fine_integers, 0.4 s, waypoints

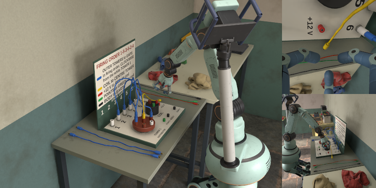R 436 -227 128, 36 -24 -90, 84 -33 42, 35, tips 0 -26 133, 22 13 133, -22 13 132. Base. Camera -289 1432 1048, 41 -78 -47, -88 -47 0
43601,-22717,12800,22637,15120,2374,3523,0,-2605,13263,2222,1287,13253,-2177,1253,13240,0,0,0

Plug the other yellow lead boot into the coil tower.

47398,-30594,4194,22815,16920,3574,3520,0,-2628,13272,2289,1330,13265,-2187,1253,13233,1,-3,2
